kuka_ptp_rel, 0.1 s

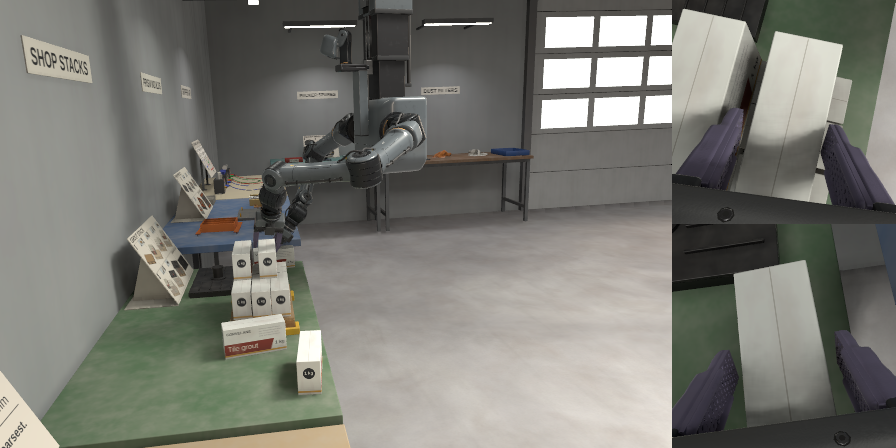R joints 34 70 -92 112 9 -48 -89, 411 -352 78, 62 -10 -78, -16 -99 0, 80. L joints 69 43 -79 92 -63 4 -146, 525 126 242, 5 -51 -86, -98 14 -14, 65. Torso joints 507. Base. Camera 875 1823 688, -33 -92 -22, -94 34 -4

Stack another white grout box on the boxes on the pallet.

R: PTP_REL {A1 -0.33, A2 -0.49, A3 -0.20, A4 -0.62, A5 0.62, A6 0.17, A7 -0.27}
R: GRIP(49.4)
L: PTP_REL {A1 -1.07, A2 1.96, A3 0.06, A4 3.87, A5 2.59, A6 -4.79, A7 0.95}
